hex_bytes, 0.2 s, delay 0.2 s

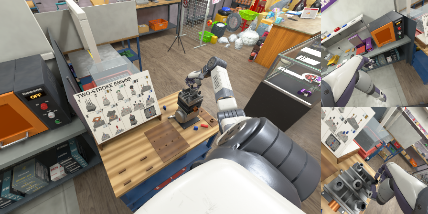R 195 576 701, 1 100 0, -72 1 70, 10, tips 18 29 107, 18 65 108, 7 44 74, -10 40 66, -21 40 59. L -575 302 -156, 12 98 12, 70 0 -71, 96, tips 15 12 123, 21 -106 124, 4 -106 125, -13 -107 122, -28 -104 102. Base. Head -44 47. Camera 817, 0 73 68, 100 0 0

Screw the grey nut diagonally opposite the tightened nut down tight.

8048038088127FC66AE53800800800800800800800800800800800800800800800800800800800800800000800800800800800800800800800800800800800800800800800800800800
